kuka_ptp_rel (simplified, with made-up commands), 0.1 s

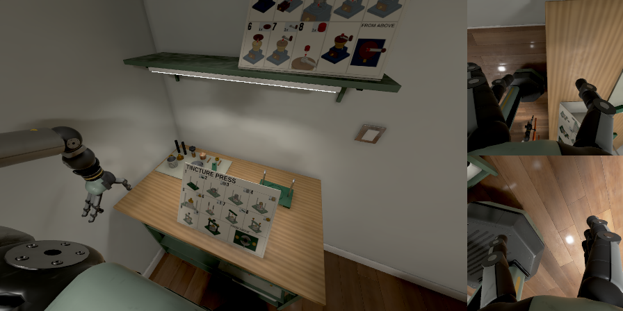R joints -22 18 -29 43 5 -15 148, 66 -350 461, 9 -12 -99, -43 -90 8, 126, tips 0 -75 145, 23 74 147, 0 74 147, -23 74 147. L joints 32 105 -54 100 -66 8 -96, 314 637 1015, 1 1 -100, 99 -14 1, 105, tips 0 62 145, 23 -101 131, 0 -61 146, -23 -101 131. Torso joints 849. Base. Head 20 41. Camera 130 31 1585, 71 26 -65, 35 -94 0

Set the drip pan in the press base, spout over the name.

R: PTP_REL {A1 -0.08, A2 0.00, A3 -0.01, A4 0.12, A5 0.09, A6 -0.05, A7 -0.01}
L: PTP_REL {A1 0.00, A2 0.08, A3 -0.14, A4 -0.05, A5 0.16, A6 0.09, A7 -0.09}
L: GRIP(105.5)
SET_base({forward -1.9, left 3.4, turn_left -0.70})
